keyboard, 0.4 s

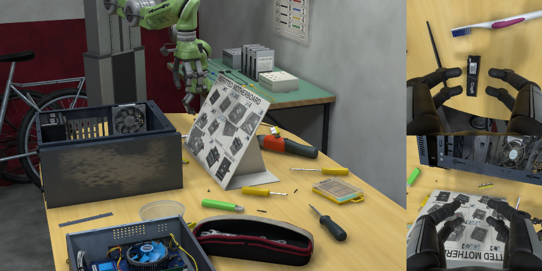R -57 476 1803, 0 100 0, -47 0 88, 48, tips 19 -32 146, 18 32 147, -18 32 147, -18 -32 147. L -22 700 2216, 0 100 0, -98 0 -21, 43, tips 18 30 132, 18 -28 131, -18 -28 131, -18 29 131. Base. Camera 759, -1 34 94, 100 2 0

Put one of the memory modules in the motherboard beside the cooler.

R> x1 L> f15 z2 thumb 0 2 -2 index 0 -9 2 middle 0 -9 2 ring 0 8 1
